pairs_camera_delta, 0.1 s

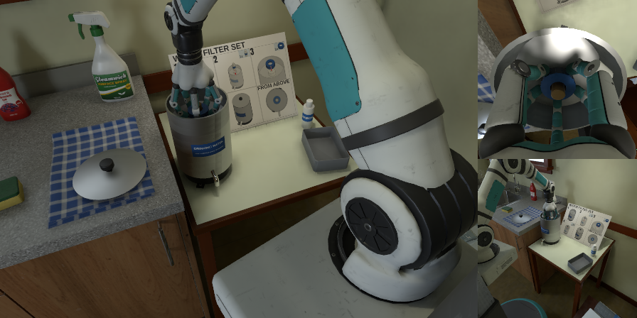R -113 -135 897, 3 72 69, 66 50 -55, 55, tips 0 -35 147, 35 -11 147, 22 29 147, -21 29 147, -33 -11 147. Base. Camera 741, -4 -72 -69

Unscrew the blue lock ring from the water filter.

position x=+0 y=+0 z=+0 grip=-17 thumb thumb_x=+0 thumb_y=+14 thumb_z=-6 index index_x=-17 index_y=+6 index_z=-7 middle middle_x=-11 middle_y=-14 middle_z=-7 ring ring_x=+10 ring_y=-14 ring_z=-7 little little_x=+16 little_y=+6 little_z=-7 | base forward=+0 left=+0 turn_left=+0.0
